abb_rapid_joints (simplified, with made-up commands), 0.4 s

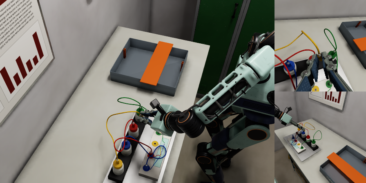R joints -92 48 -35 85 -28 61 80, 417 419 205, 65 -39 -65, -15 -91 39, 11. Torso joints 380. Base. Camera 218 1066 1105, 22 -63 -74, -94 -33 0
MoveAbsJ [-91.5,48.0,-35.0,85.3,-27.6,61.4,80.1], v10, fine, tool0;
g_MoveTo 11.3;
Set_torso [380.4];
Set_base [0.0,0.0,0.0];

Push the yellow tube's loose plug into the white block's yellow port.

MoveAbsJ [-101.3,56.3,-40.1,87.4,-20.0,59.5,109.4], v300, fine, tool0;
g_MoveTo 0.4;
Set_base [0.0,0.1,0.0];
